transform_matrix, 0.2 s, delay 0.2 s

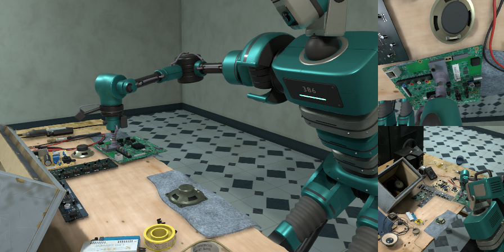R 442 -451 719, 0 0 -100, 11 -99 0, 0. Camera 730 459 1040, -50 -82 -27, -85 52 -1
matrix: 0.994 0.113 0.002 0.442 0.113 -0.994 0.003 -0.451 0.002 -0.003 -1.000 0.719; gripper: 0.000

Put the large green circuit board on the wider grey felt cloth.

matrix: 0.994 0.113 -0.001 0.442 0.113 -0.994 0.005 -0.451 -0.001 -0.006 -1.000 0.718; gripper: 0.040
